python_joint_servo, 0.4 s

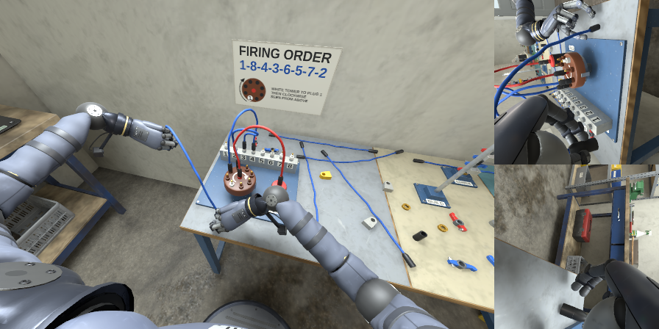R joints 30 5 -56 88 69 -65 -110, 402 169 31, 38 56 -74, -83 56 0, 57, tips 15 11 124, 23 83 125, 7 83 125, -10 41 66, -22 40 59. L joints 27 70 -22 87 115 -65 -132, 559 411 195, 75 -12 -65, 29 94 17, 10, tips 15 -33 125, 24 -58 126, 6 -59 125, -10 -43 56, -22 -42 51. Torso joints 708. Base. Camera 127 19 638, 65 16 -74, 24 -97 0
right.servo_j([0.519, 0.096, -0.973, 1.537, 1.202, -1.131, -1.921])
right.gripper.move(0.057)
right.move_thumb(0.015, 0.011, 0.124)
right.move_index(0.023, 0.083, 0.125)
right.move_middle(0.007, 0.083, 0.125)
right.move_ring(-0.010, 0.041, 0.066)
right.move_little(-0.022, 0.040, 0.059)
left.servo_j([0.466, 1.215, -0.379, 1.515, 2.008, -1.137, -2.301])
left.gripper.move(0.010)
left.move_thumb(0.015, -0.033, 0.125)
left.move_index(0.024, -0.058, 0.126)
left.move_middle(0.006, -0.059, 0.125)
left.move_ring(-0.010, -0.043, 0.056)
left.move_little(-0.022, -0.042, 0.051)
torso.move(0.708)
base.move(0.000, 0.000, 0.000)

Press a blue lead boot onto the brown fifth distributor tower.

right.servo_j([0.605, 0.083, -0.981, 1.563, 1.205, -1.280, -1.733])
right.move_index(0.023, 0.082, 0.125)
right.move_little(-0.021, 0.039, 0.060)
left.servo_j([0.466, 1.214, -0.378, 1.514, 2.008, -1.138, -2.301])
left.gripper.move(0.000)
left.move_thumb(0.017, -0.052, 0.118)
left.move_index(0.022, -0.048, 0.123)
left.move_middle(0.005, -0.051, 0.121)
left.move_little(-0.021, -0.041, 0.051)
